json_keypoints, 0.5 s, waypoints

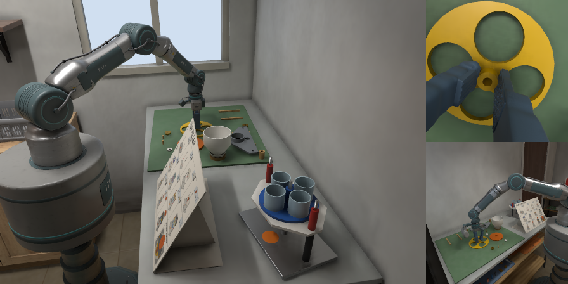R 529 484 31, 0 0 -100, 3 100 0, 23. Base. Camera 411 -946 733, 12 86 -49, 99 -15 -1
{"arm": {"points": [529.1, 484.0, 150.7, 528.1, 462.8, 30.6, 529.6, 505.9, 30.8]}, "base": [0.0, 0.0, 0.000]}

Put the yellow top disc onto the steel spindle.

{"arm": {"points": [530.9, 472.4, 224.4, 531.3, 462.5, 104.4, 531.8, 482.5, 104.4]}, "base": [0.0, 0.2, 0.000]}
